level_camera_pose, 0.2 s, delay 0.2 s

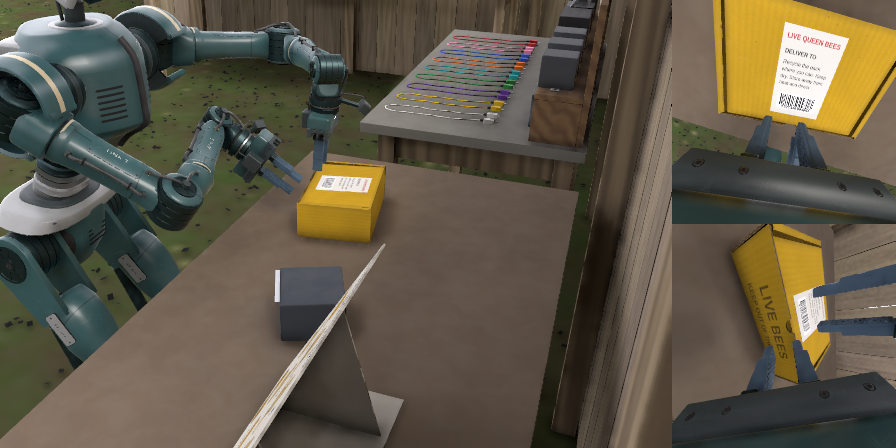R -90 667 1443, 80 58 -16, 57 -81 -12, 25. L -29 627 1470, -8 100 1, -20 0 -98, 34. Base. Camera 747, 0 47 88, 100 -1 0
R478667611580558484557419488025 L493657617492600501480500402034 B500500500

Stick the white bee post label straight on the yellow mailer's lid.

R474662595576563484562422487033 L494645636492600501480499402034
